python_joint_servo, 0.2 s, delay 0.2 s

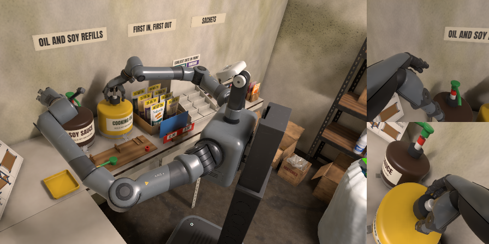R joints 85 52 -67 89 78 -64 30, 693 -67 209, -1 -1 -100, 88 47 -1, 63, tips 17 7 123, 27 86 125, 6 87 125, -13 40 66. L joints 47 73 -17 79 -79 47 -157, 688 275 365, 37 -67 -65, -92 -17 -35, 96, tips 17 13 122, 29 -106 123, 6 -107 125, -18 -107 121. Torso joints 573. Base. Camera -117 908 957, 31 -76 -57, -89 -45 11
right.servo_j([1.489, 0.900, -1.173, 1.548, 1.363, -1.115, 0.527])
right.gripper.move(0.063)
right.move_thumb(0.017, 0.007, 0.123)
right.move_index(0.027, 0.086, 0.125)
right.move_middle(0.006, 0.087, 0.125)
right.move_ring(-0.013, 0.040, 0.066)
left.servo_j([0.824, 1.270, -0.303, 1.377, -1.386, 0.814, -2.748])
left.gripper.move(0.096)
left.move_thumb(0.017, 0.013, 0.122)
left.move_index(0.029, -0.106, 0.123)
left.move_middle(0.006, -0.107, 0.125)
left.move_ring(-0.018, -0.107, 0.121)
torso.move(0.573)
base.move(0.000, 0.000, 0.000)

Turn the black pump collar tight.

right.servo_j([1.468, 0.755, -0.981, 1.174, 1.818, -1.270, -0.525])
right.move_index(0.027, 0.087, 0.125)
right.move_ring(-0.013, 0.040, 0.067)
left.servo_j([0.824, 1.272, -0.302, 1.379, -1.387, 0.813, -2.746])
